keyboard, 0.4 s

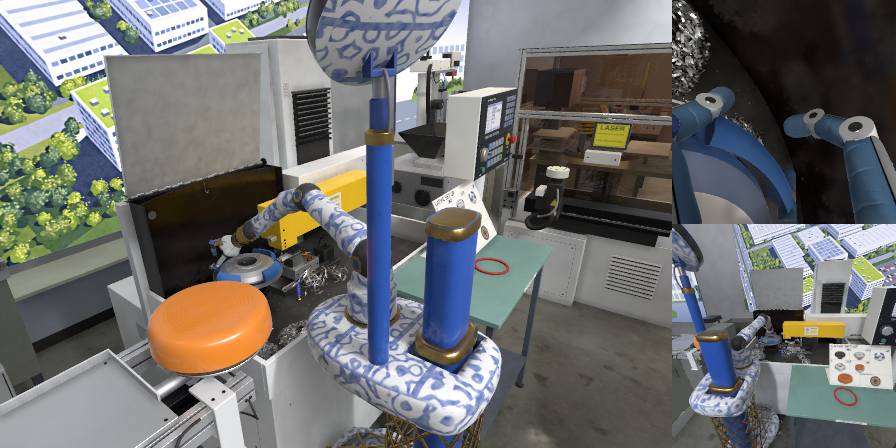R -518 734 1492, -73 59 35, 11 -40 91, 73, tips 0 -55 145, 8 4 137, -58 39 146. Base. Camera 947, -1 38 93, 100 4 0

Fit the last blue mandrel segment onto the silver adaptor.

> d13 w23 e10 x15 thumb 0 -1 0 index 1 1 0 middle -1 1 0
